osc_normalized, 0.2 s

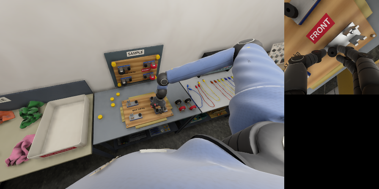R 520 -253 69, 1 -1 -100, -70 -72 0, 28, tips 0 -26 176, 15 24 178, -15 25 178. Camera 130 -24 857, 60 -13 -79, -22 -98 0

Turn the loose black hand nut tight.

[-0.003, 0.002, -0.008, 0.002, 0.000, 0.593, 0.63, 0.000, 0.000, 0.000, 0.000, 0.000, 0.000, 0.000, 0.000, 0.000]
